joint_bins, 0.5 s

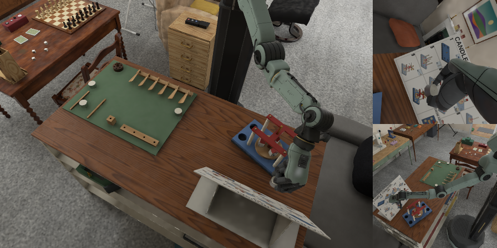R joints -35 61 41 -29 -71 11, 801 390 1038, 11 -35 -93, 95 32 -1, 19, tips 19 29 149, 20 81 150, 8 53 79, -13 50 69. Torso joints 675. Base. Camera 1226 194 1851, -53 -20 -82, -38 92 2

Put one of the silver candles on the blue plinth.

98 119 114 97 109 201 9 128 128 128 128 128 128 128 128 128 128 128 128 128 128 128 128
